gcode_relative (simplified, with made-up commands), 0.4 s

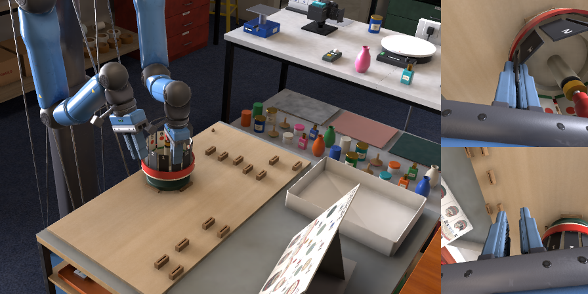R 439 -204 245, 38 1 -92, -92 0 -38, 18. L 431 -37 141, 0 0 -100, -87 50 0, 6. Base. Camera 1314 -1081 1066, -48 69 -54, 80 60 6

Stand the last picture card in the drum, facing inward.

T2 G91 G1 X-3.2 Y1.8 Z-2.5 A0.0 B0.0 C0.0 S0.3
